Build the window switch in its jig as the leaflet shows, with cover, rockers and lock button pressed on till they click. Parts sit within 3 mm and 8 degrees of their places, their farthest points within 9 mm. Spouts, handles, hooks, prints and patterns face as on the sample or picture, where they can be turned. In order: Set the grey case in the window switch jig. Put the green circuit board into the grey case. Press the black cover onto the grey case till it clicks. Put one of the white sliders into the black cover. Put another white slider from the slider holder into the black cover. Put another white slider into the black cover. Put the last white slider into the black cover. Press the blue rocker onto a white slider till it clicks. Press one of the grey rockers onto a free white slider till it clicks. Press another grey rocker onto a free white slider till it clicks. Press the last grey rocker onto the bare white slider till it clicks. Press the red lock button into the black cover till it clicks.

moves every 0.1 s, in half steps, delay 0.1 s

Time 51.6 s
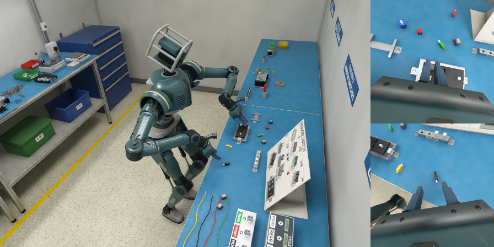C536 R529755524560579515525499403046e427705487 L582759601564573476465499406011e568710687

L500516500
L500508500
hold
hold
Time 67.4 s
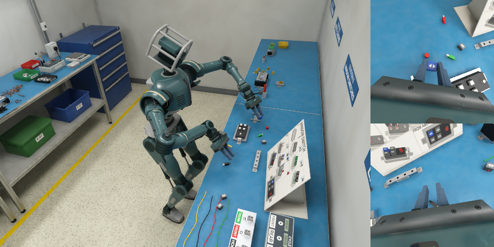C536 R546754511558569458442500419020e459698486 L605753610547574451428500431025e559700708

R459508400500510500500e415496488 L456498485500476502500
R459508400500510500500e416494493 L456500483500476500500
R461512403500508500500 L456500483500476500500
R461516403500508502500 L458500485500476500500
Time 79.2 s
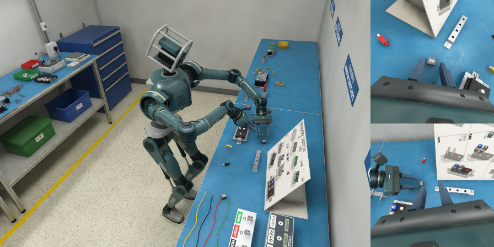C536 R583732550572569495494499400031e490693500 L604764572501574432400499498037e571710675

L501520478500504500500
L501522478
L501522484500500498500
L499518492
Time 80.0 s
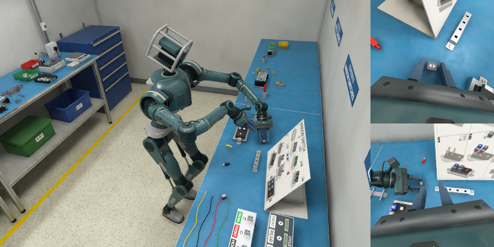C536 R583732550572569495494499400031e490693501 L604770567500574433400500500037e570713670

hold
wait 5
R484500473500510500506e485492490 L500500502500500500477
R468502446500520500500e467490477
R457506428500528502500 L500500500
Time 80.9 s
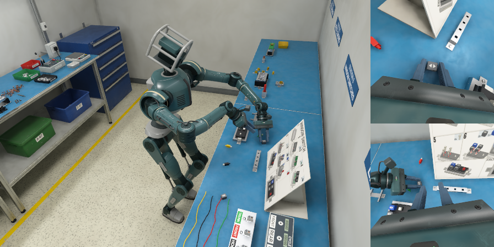C536 R580732545572569490487499401037e487692498 L604770567500574432400500499026e570713670

R450512419500532502500
R449516415502534502500
R449522415502534502500 L500496500
R448526417500534502500e455508479 L500474500
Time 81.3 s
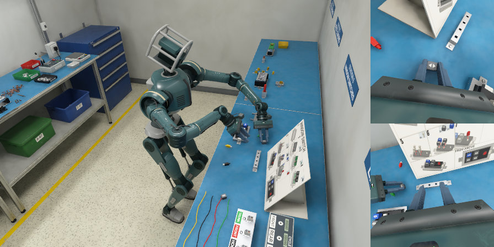C536 R568735527566570473463500407037e476694492 L604770567500574433400500500025e570713670

R448530419500536502500e456504481 L498452502500498500500
R448532419502536502500 L491452509500484500500
R448534419501534504500 L481462515502470500500
R448532421500534502500 L474468520500466500500
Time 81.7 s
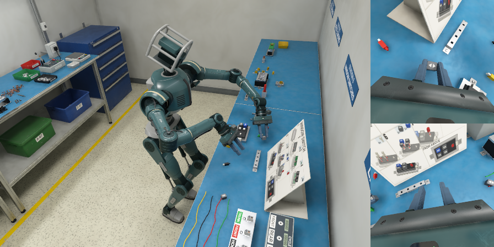C536 R557742509556571457439500420037e466696488 L602761569509574433401500488025e571705675

R448532421500534502500 L470470524500464502500
R448534421502534502500 L465478527500462502500
R448536421502534502500e461504492 L465484527500462502500
R449540423502534500500 L465488527500462502500
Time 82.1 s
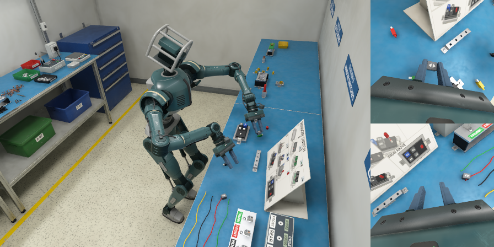C536 R544750491542572445421499439037e456699486 L595755575526574438408500461025e571700682

R451542425500534500500 L465492529500462500500
R450548429502534502500 L465494531500462500500e497508508
R452550432502534502500 L465496531500462500500e500502502
R460542443500528500500 L463498531500462500500e501508494
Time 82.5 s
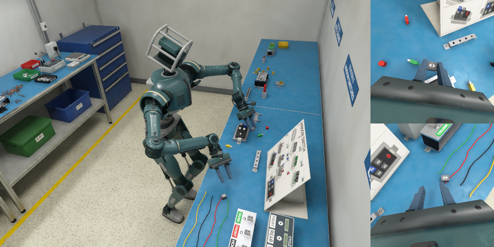C536 R533760476526573437408500461037e450702485 L587754581543574448423500437025e570701684

R470532459500520500500 L463498531500462500500
R485516479 L463498531500462502500
R497504495500504500500 L461500530500464502500
L460506532500464500500
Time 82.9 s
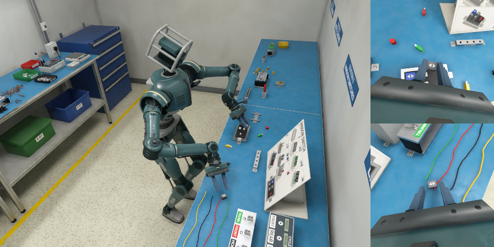C536 R529764470520573435405500470037e449703485 L579753588555574461443499418025e570704681

L462508532500464500500
L469510528502470500500
L477508519502478500500
L486504510500488500500
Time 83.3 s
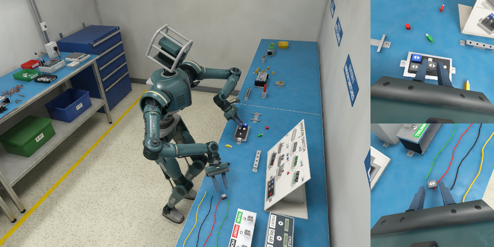C536 R529764470520573435405500470037e449703485 L572755594563574475463500407025e571708675

hold
hold
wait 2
R506510487 L504510499500498500500
R510520475502498500500 L508518499e500502500
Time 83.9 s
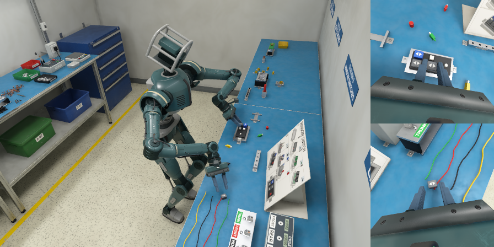C536 R530764470520573435405500470037e450703486 L571755595563573476465499406025e571709675

R510524477 L506520499e500500500
R507522483 L502516500
R504516488 L500516500
R501510494 L500518500
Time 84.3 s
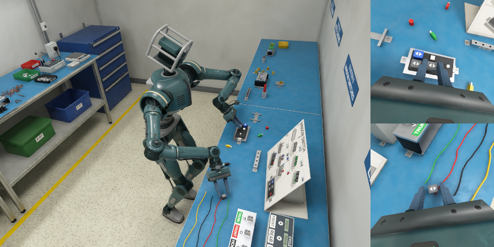C536 R531769465521574435405500469037e451705486 L572759595564573476466499406025e571710675

R500506498 L500524500
L500530500
L500534502
L500540502
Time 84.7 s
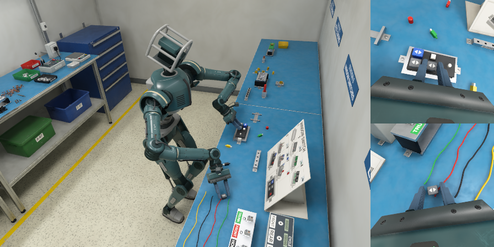C536 R531770465521573435405500469037e451705486 L573762594565572476466499406025e570712675

L500542502
L500538502
L500524502
L500510502
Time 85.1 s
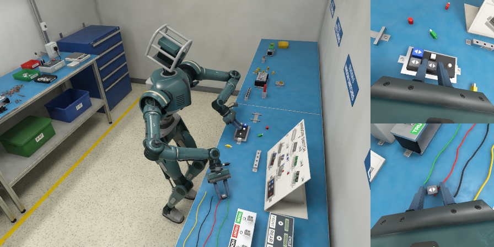C536 R531770465521573435405500469037e451705486 L573762594566571475466499406025e570712675

L500508502
hold
hold
hold
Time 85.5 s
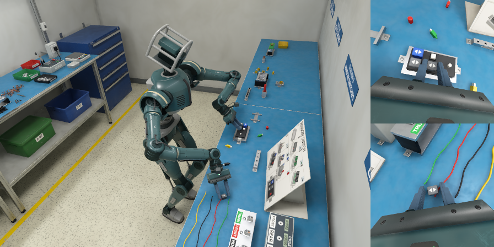C536 R531770465521573435405500469037e451705486 L573762594565572476466499406025e570712675

R500500500500500500477 L500506502501500504510
L500504502501500504506
L500502500502500502500
L502494500
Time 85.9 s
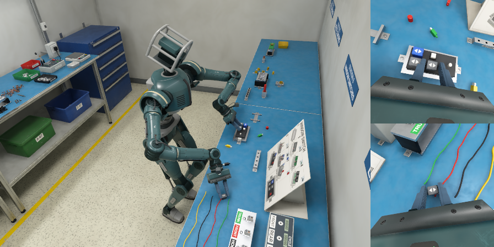C536 R531770465521573435405500469025e451705486 L573762594564573476466499406031e570712675

L500476500
R500496500 L504462503500502500500
R500476500 L527468508500516500500
R503454507500498500500 L552484514500530500500e490462577
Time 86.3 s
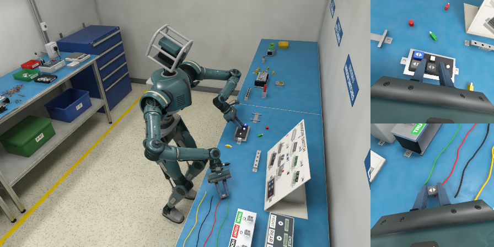C536 R531768465521573435405500469025e450704486 L575756595562573473461500408031e570708679

R516446539500492502500 L564496518498534498500e482464586
R527452573500484502500 L564502518498536498500e475476581
R534456591498480500500 L564506520498538498500
R534460592500480500500e536484504 L562508520498536498500
